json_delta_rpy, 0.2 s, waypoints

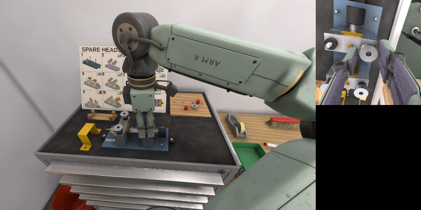R 495 59 1070, 0 0 -100, -99 -16 0, 35. Base. Camera 243 6 1348, 79 5 -61, 7 -100 0

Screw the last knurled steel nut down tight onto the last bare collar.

{"arm": {"position": {"x": 5.4, "y": -4.3, "z": 15.3}, "rotation": {"roll": 0.0, "pitch": 0.0, "yaw": 3.6}}, "base": {"forward": -0.1, "left": 0.1, "turn_left": 0.0}}
